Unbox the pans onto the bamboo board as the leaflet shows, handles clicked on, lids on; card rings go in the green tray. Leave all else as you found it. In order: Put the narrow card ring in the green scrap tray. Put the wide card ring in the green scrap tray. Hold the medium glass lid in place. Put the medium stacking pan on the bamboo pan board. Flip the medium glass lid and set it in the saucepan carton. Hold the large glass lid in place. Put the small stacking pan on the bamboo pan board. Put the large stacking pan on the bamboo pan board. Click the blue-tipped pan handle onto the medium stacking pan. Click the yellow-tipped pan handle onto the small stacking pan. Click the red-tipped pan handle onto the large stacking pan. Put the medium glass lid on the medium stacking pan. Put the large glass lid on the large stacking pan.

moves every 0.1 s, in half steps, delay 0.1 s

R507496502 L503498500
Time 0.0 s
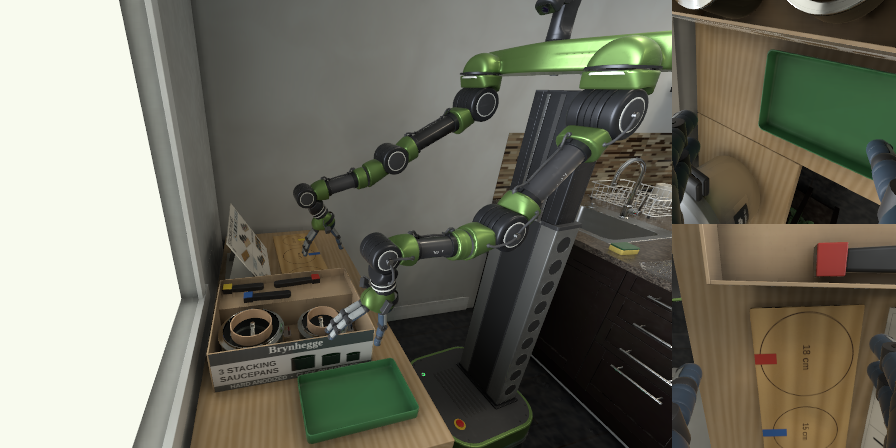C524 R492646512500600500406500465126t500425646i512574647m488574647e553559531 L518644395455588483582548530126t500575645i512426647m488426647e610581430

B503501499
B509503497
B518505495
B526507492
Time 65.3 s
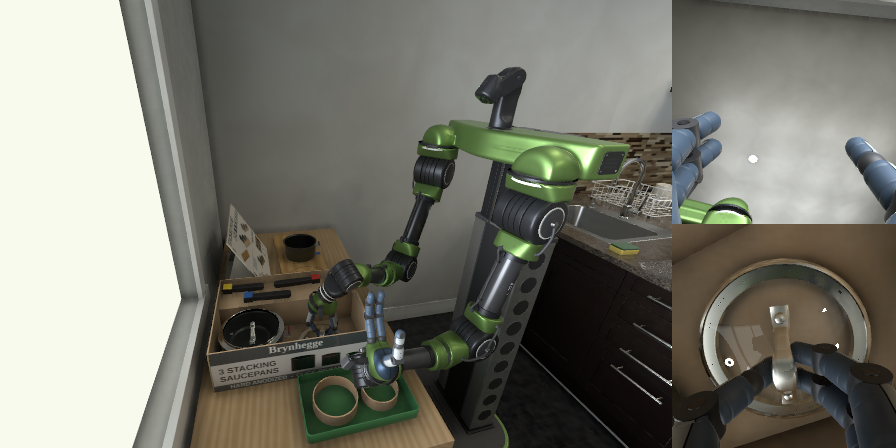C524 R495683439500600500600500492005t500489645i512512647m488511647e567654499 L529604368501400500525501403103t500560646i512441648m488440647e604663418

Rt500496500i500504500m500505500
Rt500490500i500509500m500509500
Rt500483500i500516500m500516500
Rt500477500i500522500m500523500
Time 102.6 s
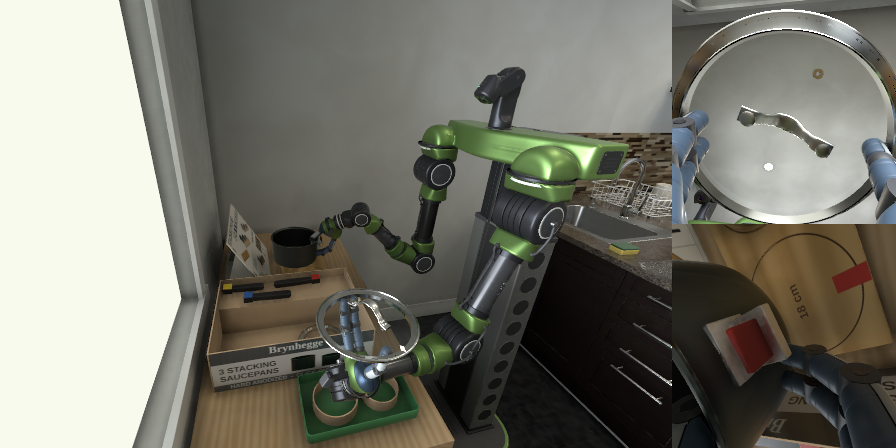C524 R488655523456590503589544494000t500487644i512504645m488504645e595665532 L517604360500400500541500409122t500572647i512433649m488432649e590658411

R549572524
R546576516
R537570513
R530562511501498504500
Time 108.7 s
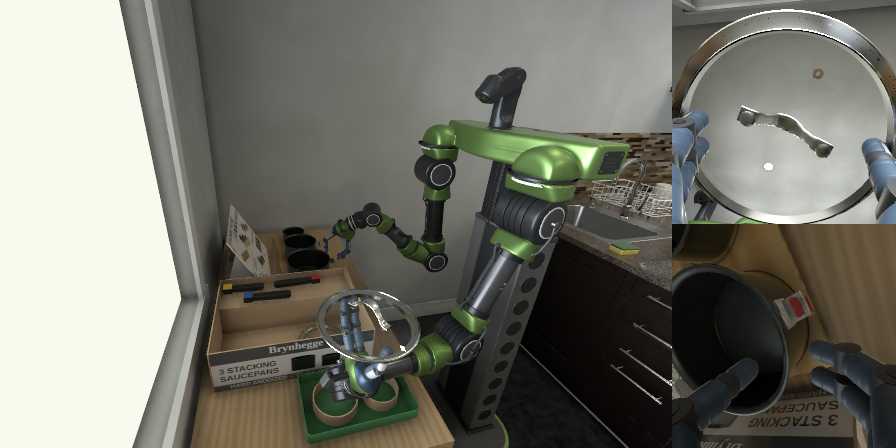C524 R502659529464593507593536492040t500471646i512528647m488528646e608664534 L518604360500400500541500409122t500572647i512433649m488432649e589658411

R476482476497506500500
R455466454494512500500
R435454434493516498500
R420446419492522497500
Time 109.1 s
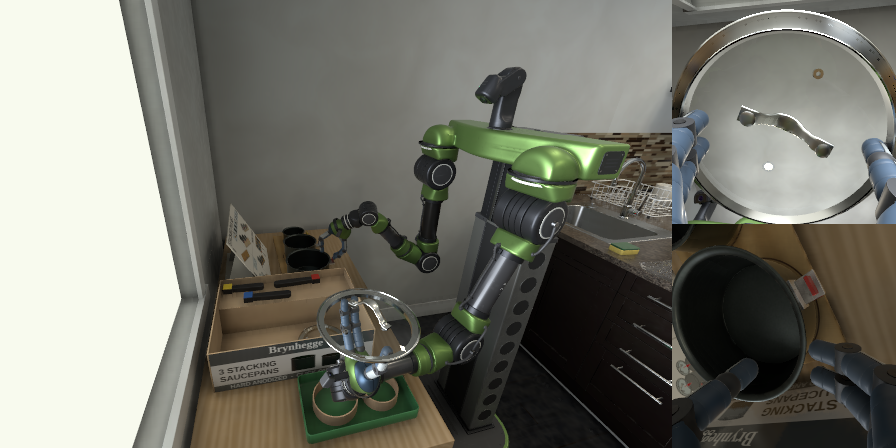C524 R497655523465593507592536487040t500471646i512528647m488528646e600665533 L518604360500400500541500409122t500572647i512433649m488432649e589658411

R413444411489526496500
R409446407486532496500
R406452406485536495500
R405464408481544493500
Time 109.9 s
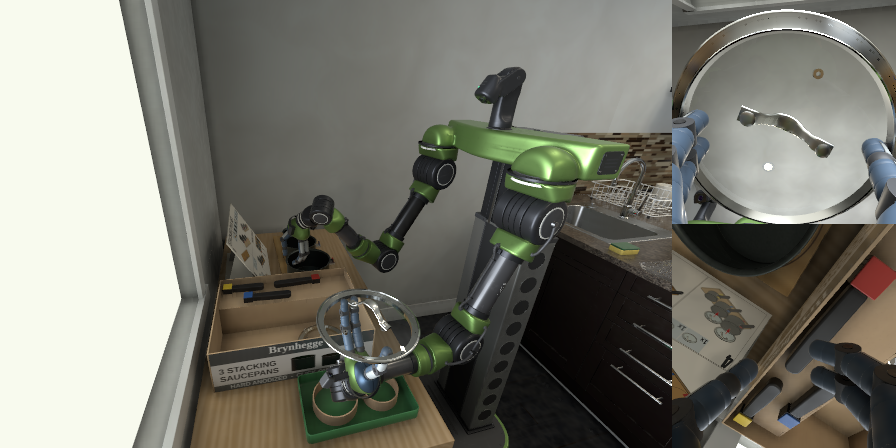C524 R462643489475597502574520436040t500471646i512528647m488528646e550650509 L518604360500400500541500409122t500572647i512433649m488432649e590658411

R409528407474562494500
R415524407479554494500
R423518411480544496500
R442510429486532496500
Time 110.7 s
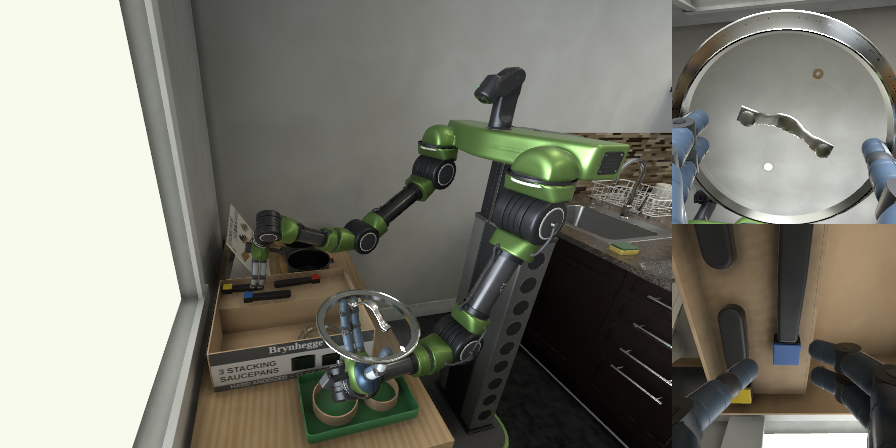C524 R438649462481598493534500406040t500471646i512528647m488528646e526620491 L518604360500400500541500409122t500572647i512433649m488432649e590658411

hold
hold
hold
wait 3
R493510501498508501500
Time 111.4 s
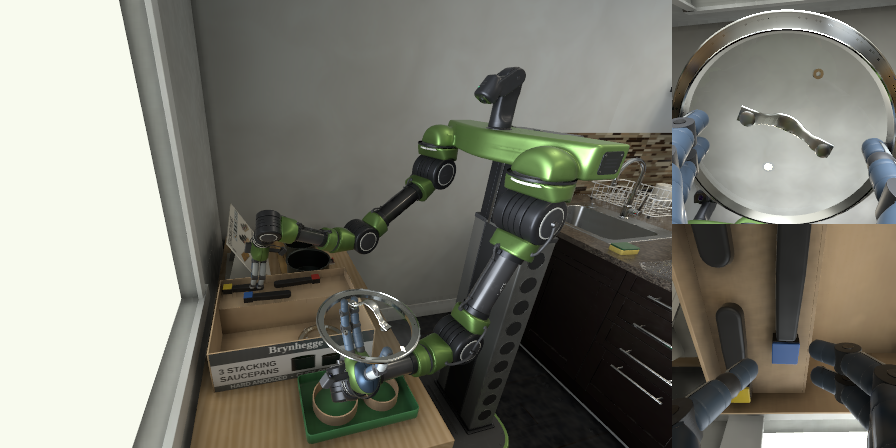C524 R438649462481598493534500406040t500471646i512528647m488528646e526621491 L518604360500400500541500409122t500572647i512433649m488432649e590658411

R482524497498516501500
R475540495500520500500
R474548494500520500500
R483550496500514500500
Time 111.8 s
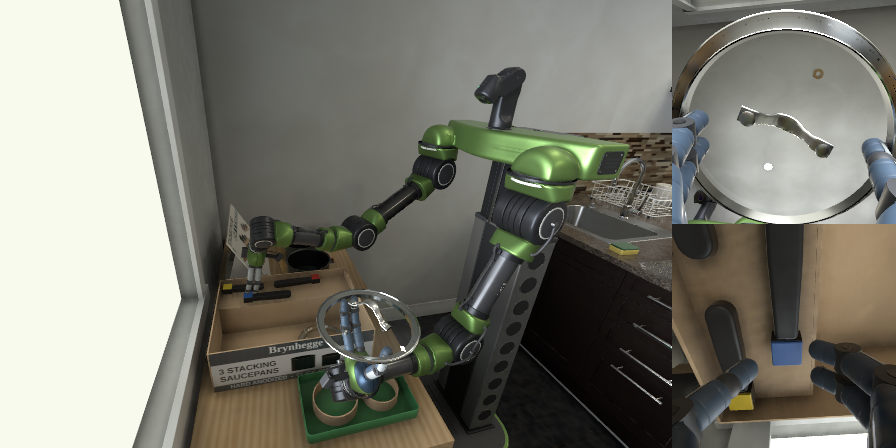C524 R434655461480598495525500403040t500471646i512528647m488528646e524617490 L518604360500400500541500409122t500572647i512433649m488432649e590658411

R493542498
R501530502
R503518503498502501500
hold
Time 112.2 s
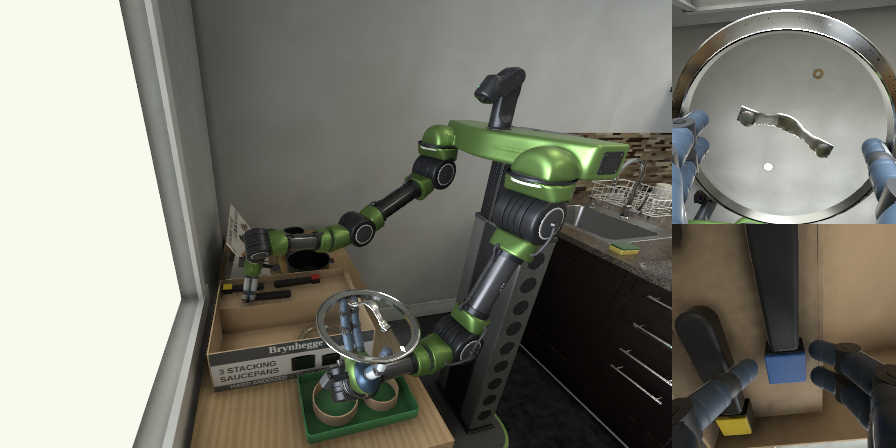C524 R432662460480598496521500402040t500471646i512528647m488528646e522612489 L518604360500400500541500409122t500572647i512433649m488432649e590658411

hold
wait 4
R505496503
hold
hold
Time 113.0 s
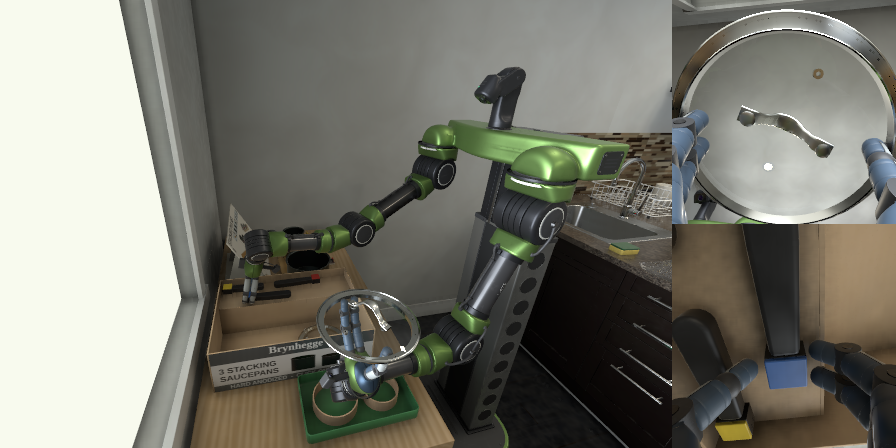C524 R432663460480598495520499402040t500471646i512528647m488528646e522613489 L518604360500400500541500409122t500572647i512433649m488432649e590658411

R503498503
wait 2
Rt500509500i500492500m500492500
Rt500513500i500488500m500489500
Rt500508500m500489500
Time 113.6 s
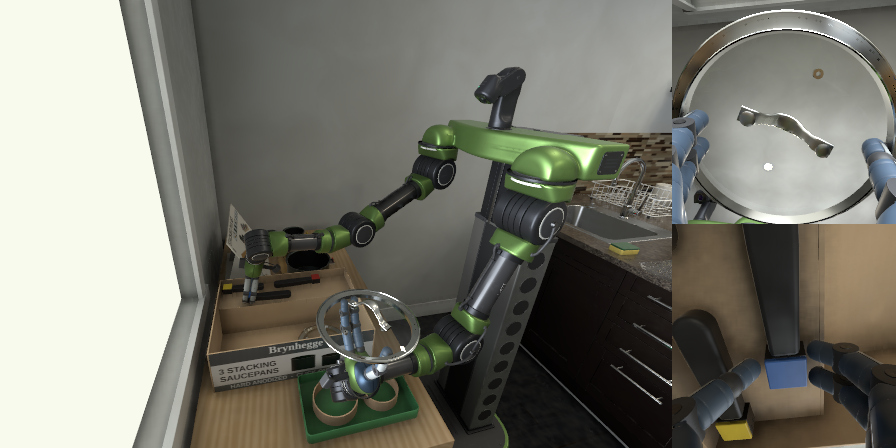C524 R433663460480598495520500402032t500475646i512524647m488524646e523613489 L518604360500400500541500409122t500572647i512433649m488432649e590658411

Rt500508497i500494498m500495499
Rt500518491i500486494m500488495
Rt500526486i500480491m500482492
Rt500525488m500481492
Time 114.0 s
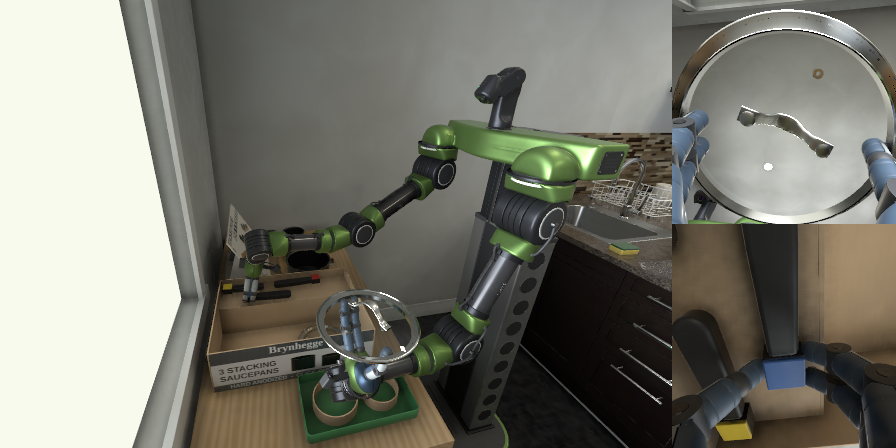C524 R433663460480598495520499402024t500480645i512521647m488521646e523613489 L518604360500400500541500409122t500572647i512433649m488432649e590658411

Rt500525488i500478491m500479491
R503492503i500477490m500478491
R503486503
R502468506
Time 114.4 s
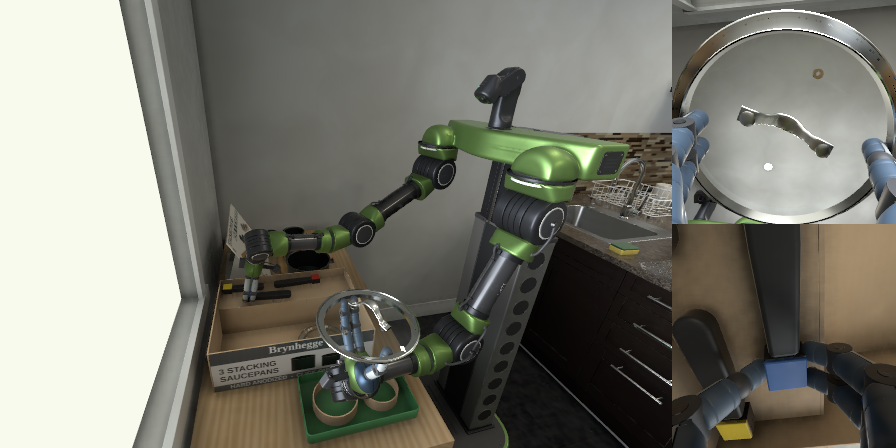C524 R433663460480598495520499402023t500481644i512521646m488521646e522613489 L518604360500400500541500409122t500572647i512433649m488432649e590658411

R505446512
R509432529
R513432555500498500500
R518446585
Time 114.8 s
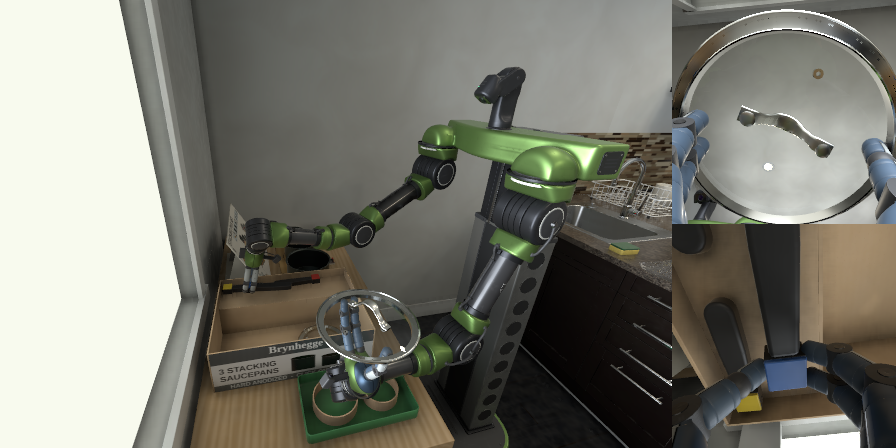C524 R433653463479598495520500402023t500481644i512521646m488521646e523614490 L518604360500400500541500409122t500572647i512433649m488432649e590658411

R523462612
R524476629
R525482637502498499500
R524484638
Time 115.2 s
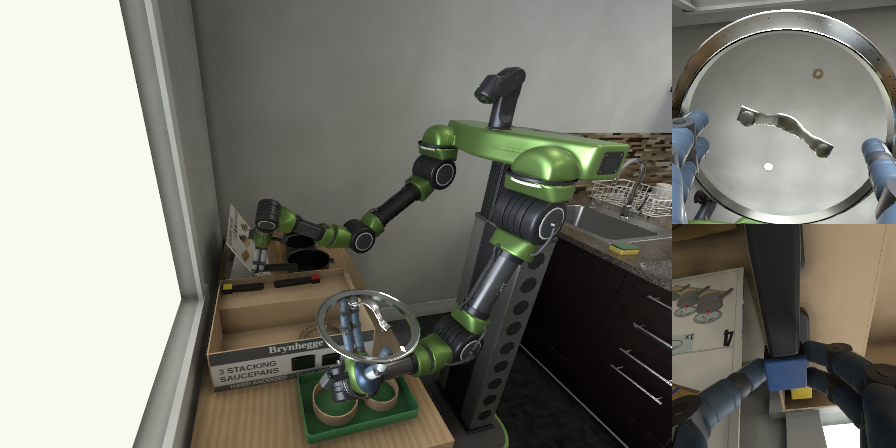C524 R437647483479598495521499402023t500481644i512521646m488521646e525624499 L518604360500400500541500409122t500572647i512433649m488432649e590658411

R524484638502498499500
R522486636500498500500
R525488637
R527488635500498500500
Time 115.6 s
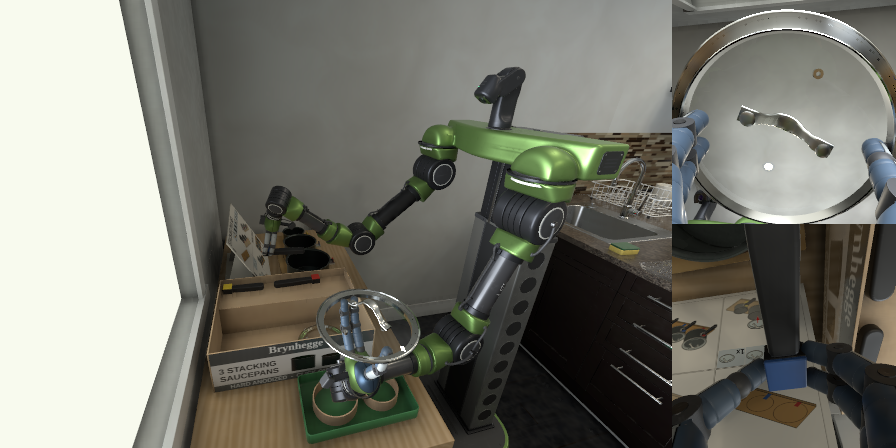C524 R440644508479598495523499403023t500481644i512521646m488521646e527633512 L518604360500400500541500409122t500572647i512433649m488432649e590658411

R529490636502496499500
R535494633
R546500630502496499500
R559506624
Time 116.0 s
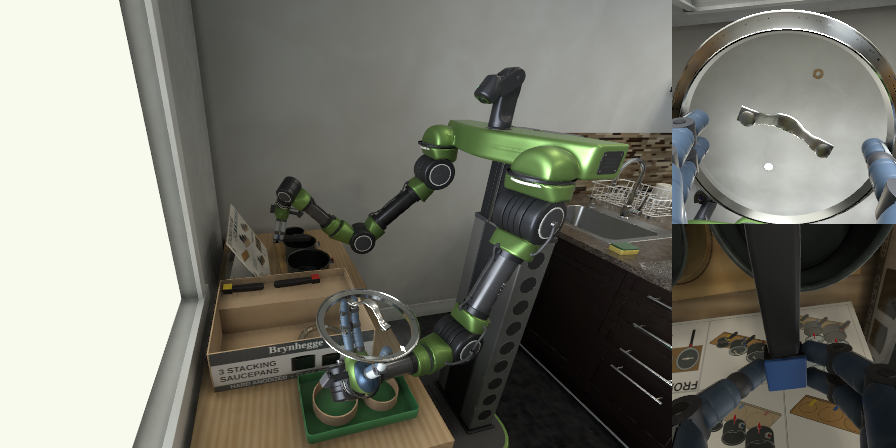C524 R446643533480598494525499403023t500481644i512521646m488521646e530639524 L518604360500400500541500409122t500572647i512433649m488432649e590658411

R571512616500496500500
R583520606t500524490i500476490m500478491
R594526594500498500500
R604534582502498499500
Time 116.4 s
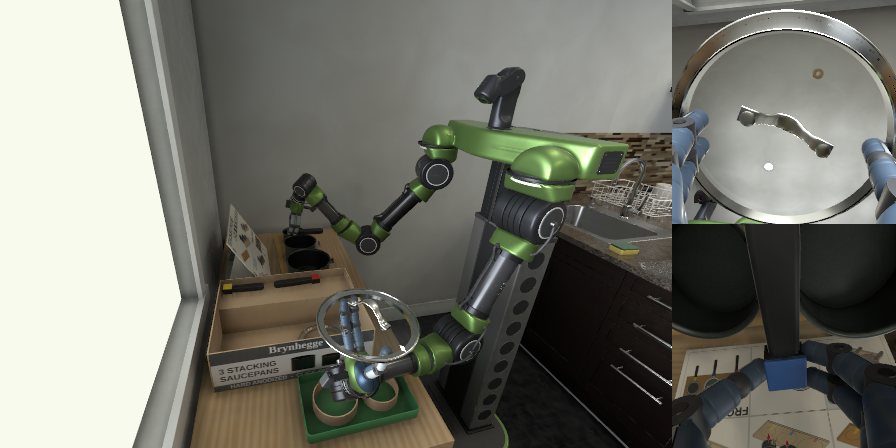C524 R458646554480598494527499404023t500480644i512521646m488521646e539646535 L518604360500400500541500409122t500572647i512433649m488432649e590658411

R612538572502496499500
R612538562
R608536555
R593532544
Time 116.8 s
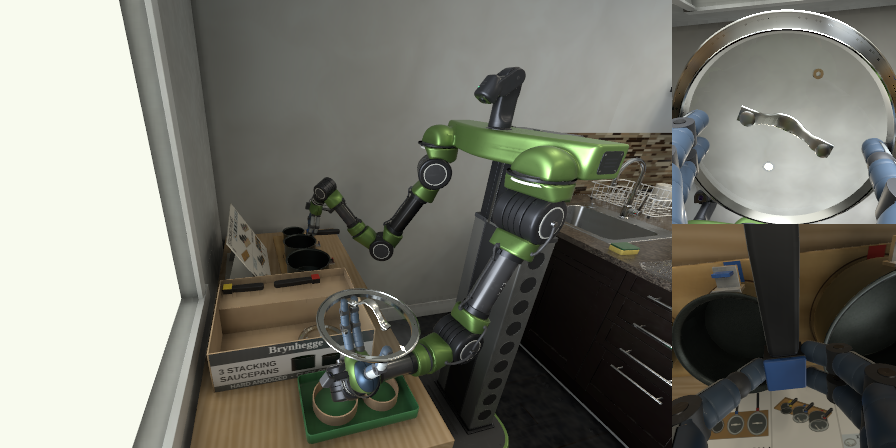C524 R478653567480598494529500404024t500480644i512521646m488521646e555656540 L518604360500400500541500409122t500572647i512433649m488432649e590658411

R571524531
R544516518500498500500
R522506507
R510502502
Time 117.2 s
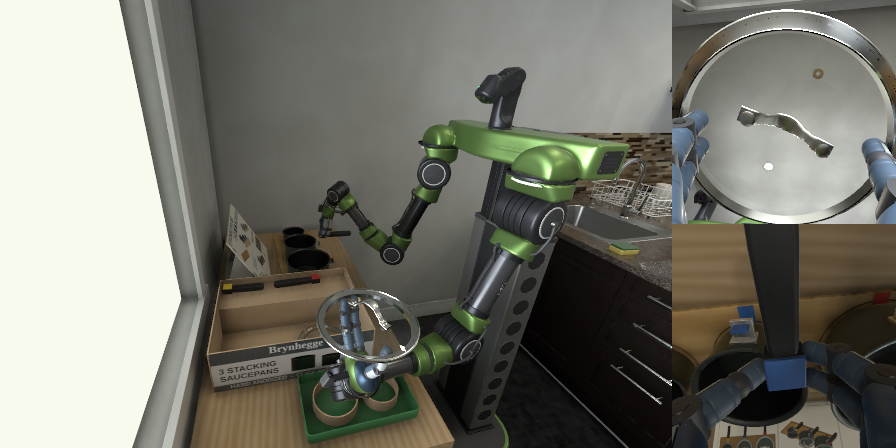C524 R490657572480598493529500404024t500480644i512521646m488521646e567660540 L518604360500400500541500409122t500572647i512433649m488432649e590658411

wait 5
R502498499
hold
hold
hold
R499502511499500498500
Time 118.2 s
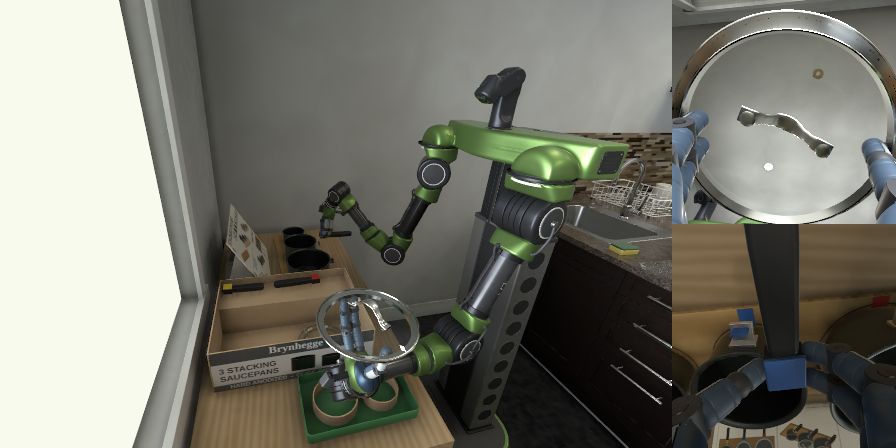C524 R490658572480598493529500404024t500480644i512521646m488521646e568661540 L518604360500400500541500409122t500572647i512433649m488432649e590658411

R495508522499500496500
R491514542496502493500
R490522553496502493500
R490530556495502494500
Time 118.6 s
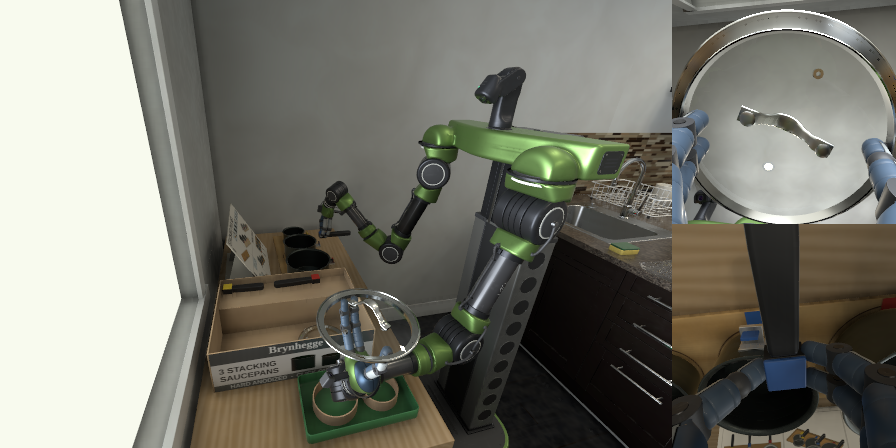C524 R489660577483598492529497404024t500480644i512521646m488521646e567660542 L518604360500400500541500409122t500572647i512433649m488432649e590658411

R492536549496500495500
R496538532497500497500
R499534517500500497500
R501526504
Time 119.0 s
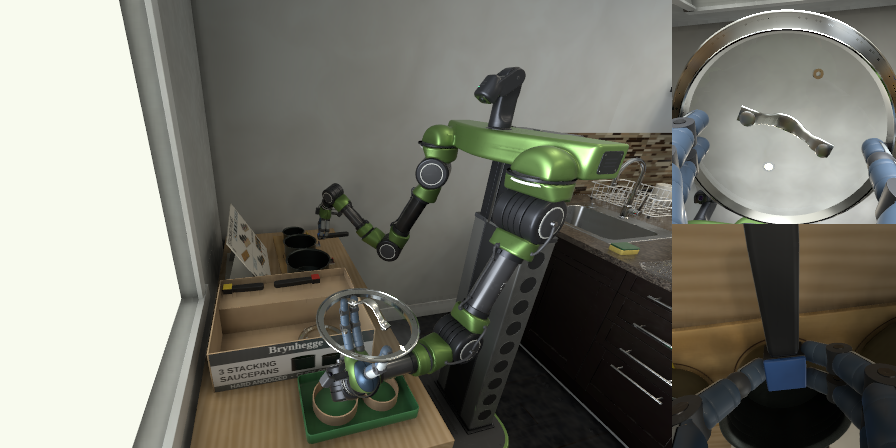C524 R487667585486598489528494404024t500480644i512521646m488521646e565659545 L518604360500400500541500409122t500572647i512433649m488432649e590658411

R501516502
hold
hold
R503498500
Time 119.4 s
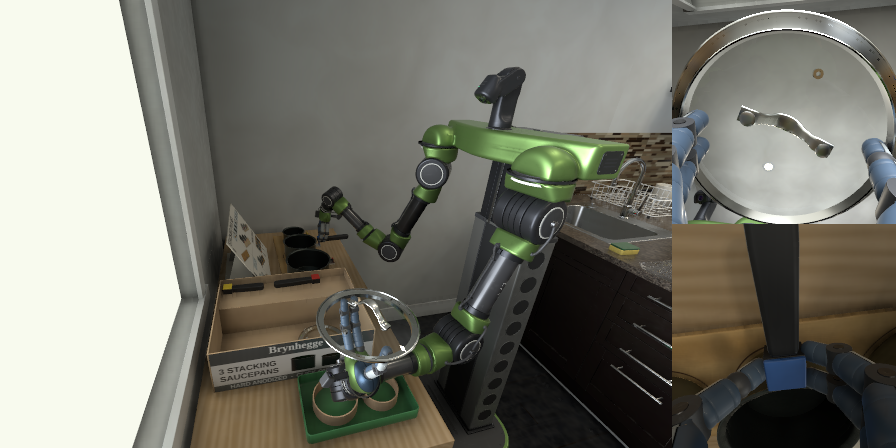C524 R487670585486599490528494404024t500480644i512521646m488521646e567660545 L518604360500400500541500409122t500572647i512433649m488432649e590658411

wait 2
R502498499
R500500497
R500504497
R502508499
R503510500t500523490i500476489m500477490
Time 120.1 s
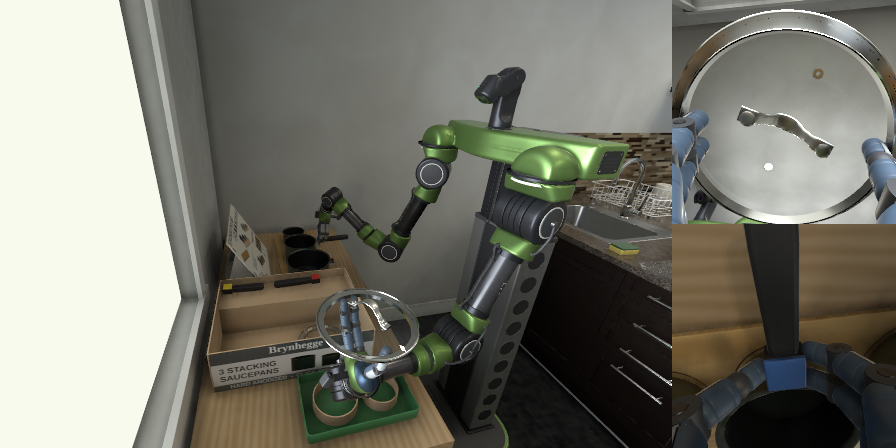C524 R487670585486599490528494404024t500480644i512521646m488521646e567660544 L518604360500400500541500409122t500572647i512433649m488432649e590658411

R503512500
R503512500
R502512499
R502508499
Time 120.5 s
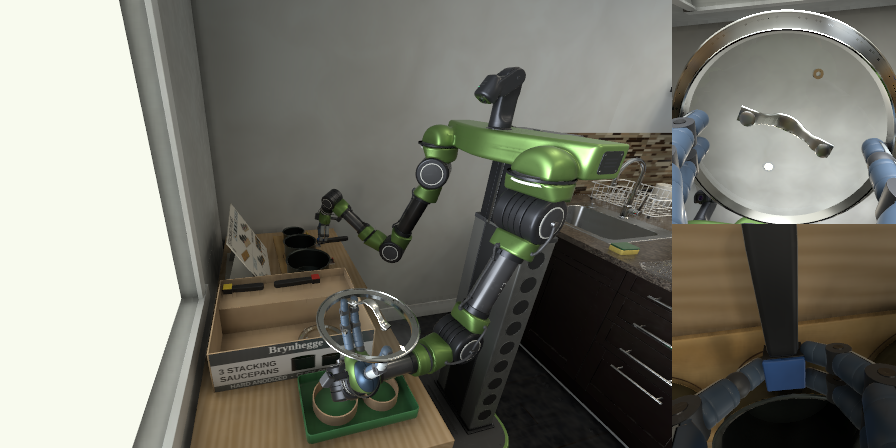C524 R487673585486599490528494404023t500480644i512520646m488520645e568660544 L518604360500400500541500409122t500572647i512433649m488432649e590658411

hold
R503500500
hold
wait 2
R503504500
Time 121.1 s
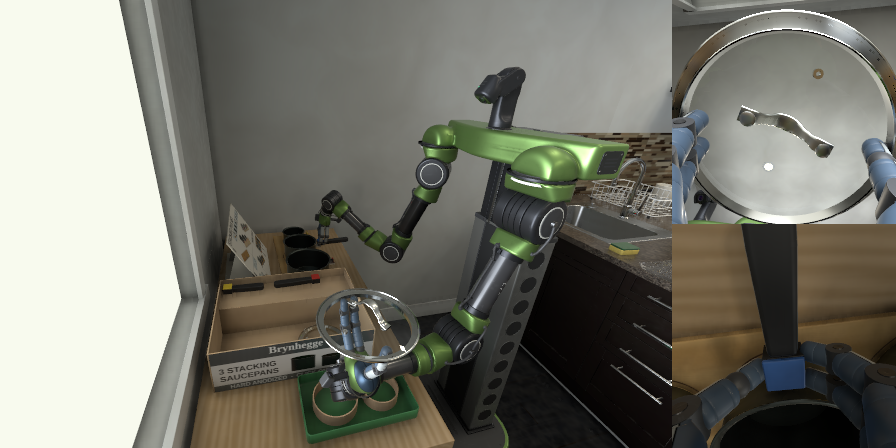C524 R487674585486599490528494404023t500480644i512520646m488520645e569660544 L518604360500400500541500409122t500572647i512433649m488432649e590658411

R503508500
R503512500
R502514499
R502516499
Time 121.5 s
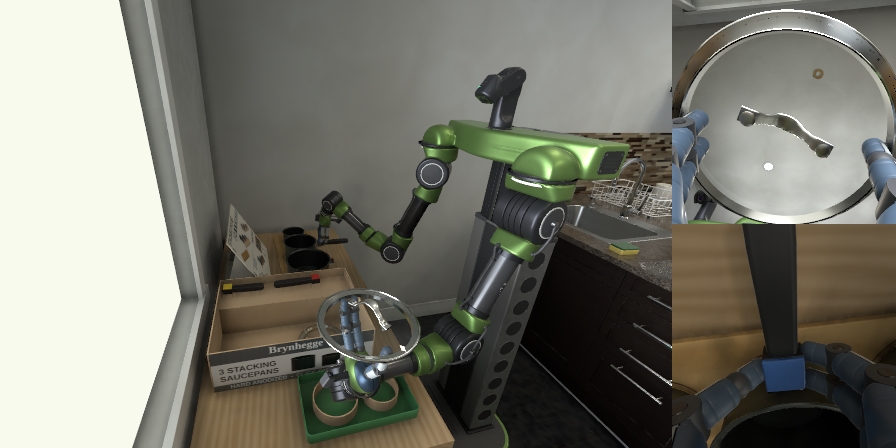C524 R487675585486599490528495404023t500479644i512520646m488520645e569660543 L518604360500400500541500409122t500572647i512433649m488432649e590658411

R502520499
R500522500m500479491
R500524500t500527487i500479492m500481493
hold
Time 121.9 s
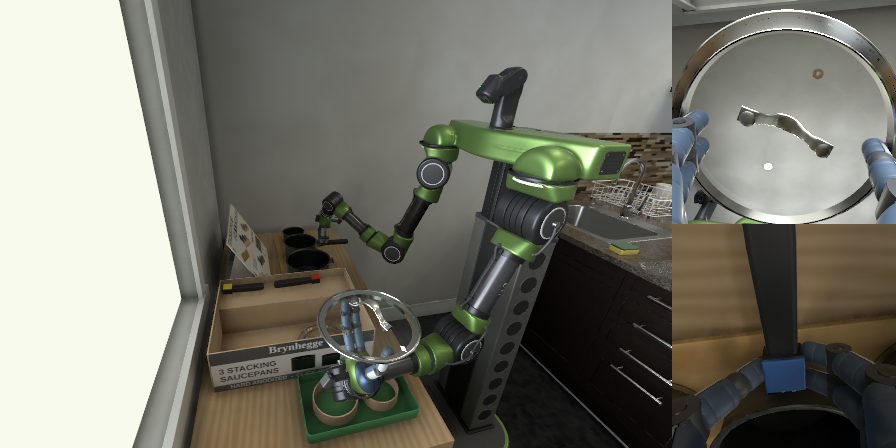C524 R487675585485598491528495404023t500480644i512520646m488520645e570661543 L518604360500400500541500409122t500572647i512433649m488432649e589657411

R500520500
R499512498
R499504498
R500498497
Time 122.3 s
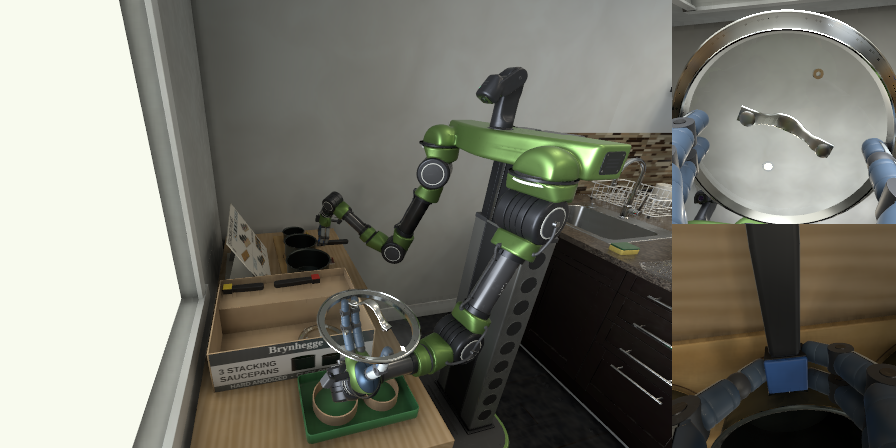C524 R487675585486599490528495404023t500481643i512522646m488522645e569661543 L518604360500400500541500409122t500572647i512433649m488432649e589657411

R502496499
R503494500
hold
hold
hold
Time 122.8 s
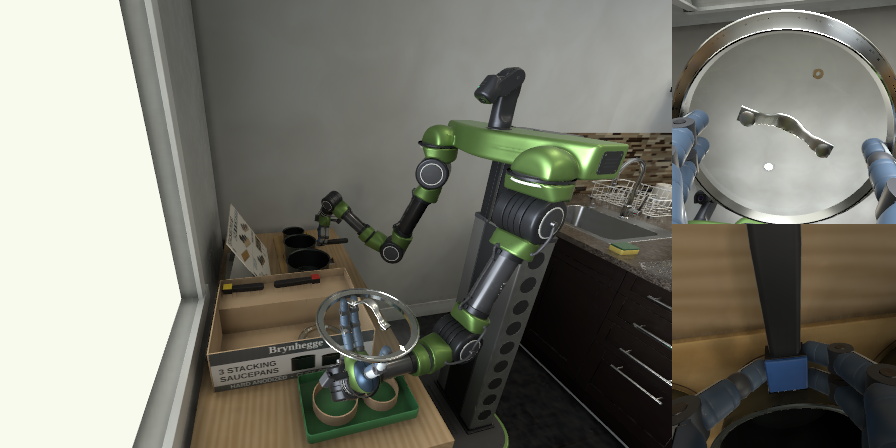C524 R487675585487599490528494404023t500481643i512522646m488522645e569660544 L517604360500400500541500409122t500572647i512433649m488432649e590658411

hold
R502498499t500513495i500488496m500489497
R502500499t500499500i500499500m500499500
Rt500499500i500501500m500501500
Rt500498500i500503500m500503500
Rt500498500i500503500m500503500
R503498500t500498500m500503500
R503484500m500501500
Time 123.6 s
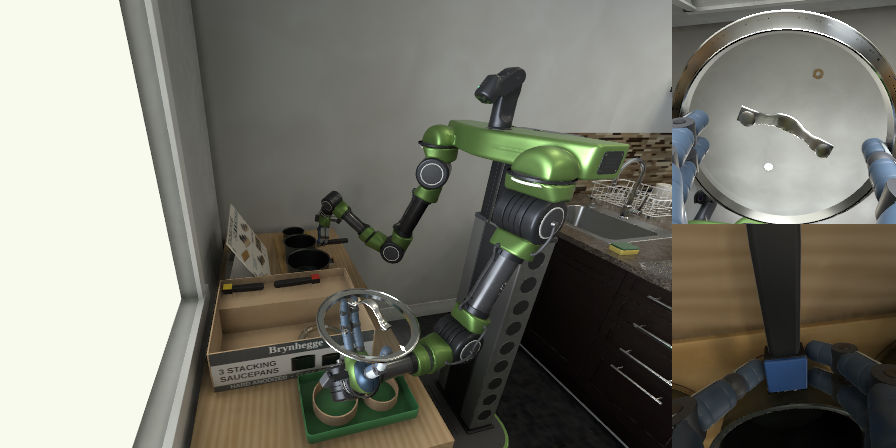C524 R487675585487599490528494404031t500477643i512525646m488526646e569660543 L517604360500400500541500409122t500572647i512433649m488432649e590658411

R503468500t500498501i500502500m500501500
R503446500t500496501
R503434500t500496501m500502500
R503436500t500496501i500501500m500502501
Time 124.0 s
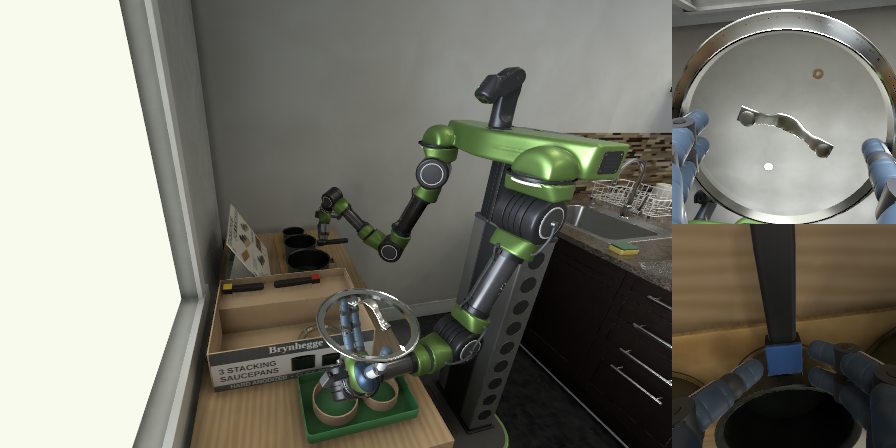C524 R487668585486599490528494404035t500474644i512527646m488526646e567660544 L518604360500400500541500409122t500572647i512433649m488432649e590658411

R503448500
R503468500
hold
hold
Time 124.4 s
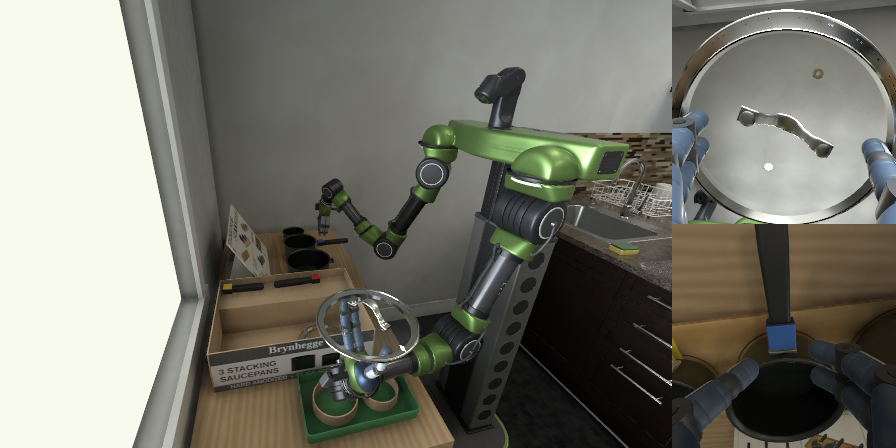C524 R487660585486599490528494404039t500471645i512528646m488528647e562658547 L518604360500400500541500409122t500572647i512433649m488432649e590658411

hold
R501492502498500510500 L514496504
R503482503494500521500 L525496505
R505466503490500535500 L538496507
R508456503488500544500 L543496510
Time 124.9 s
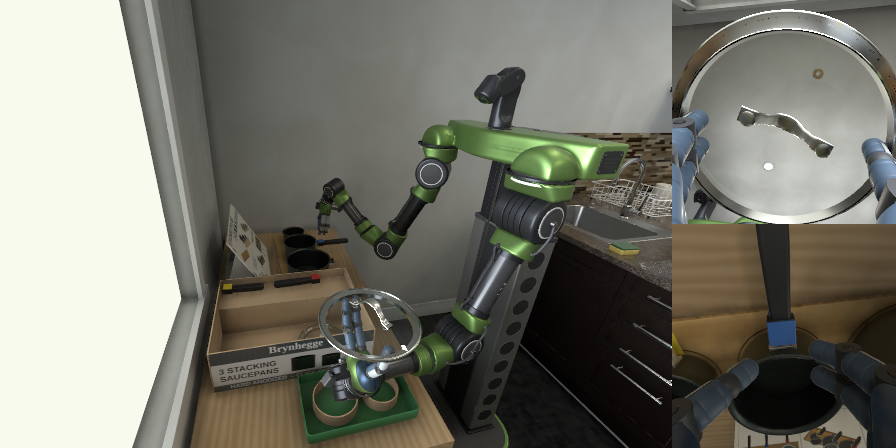C524 R487659585481598489529494404039t500471645i512528646m488528647e563658547 L519604360500400500541500409122t500572647i512433649m488432649e591658411

R508456501490500543500 L543496510
R507464499492500533500 L536496508
R503476497496500520500 L522498505
hold
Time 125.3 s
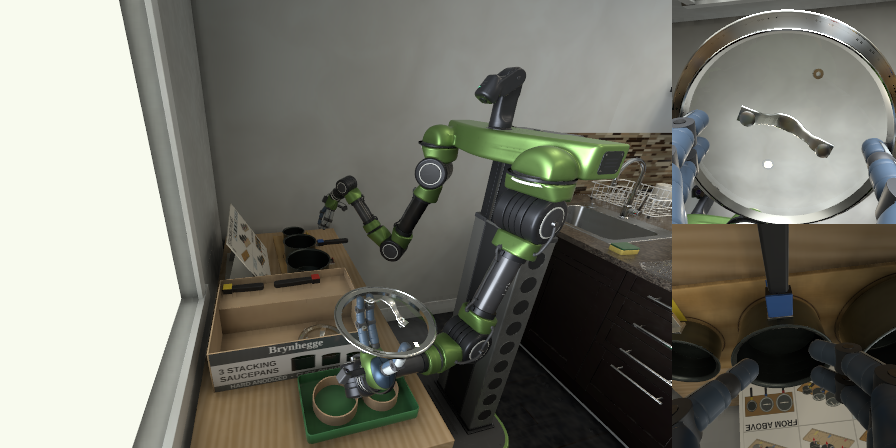C524 R487651585458589483530496405039t500471645i512528646m488528647e570660547 L526604362500400500541500409122t500572647i512433649m488432649e598661414

hold
hold
hold
hold
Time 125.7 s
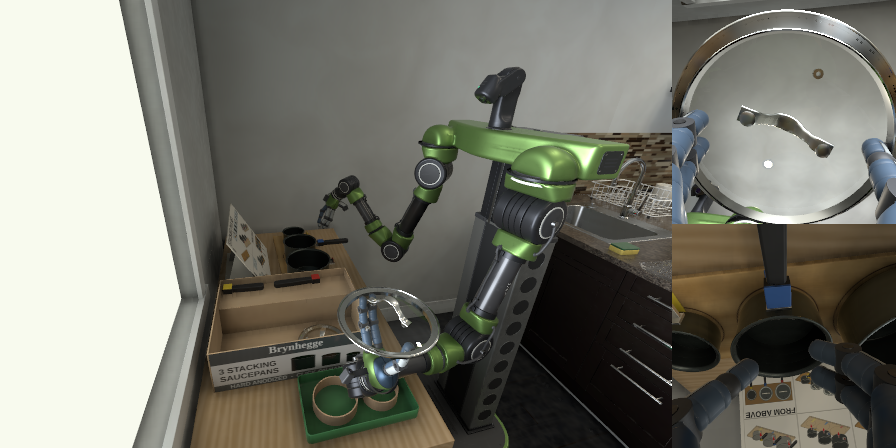C524 R487650585455587482530496405039t500471645i512528646m488528647e571660547 L527604362500400500541500409122t500572647i512433649m488432649e599661414

hold
hold
L503498497
hold
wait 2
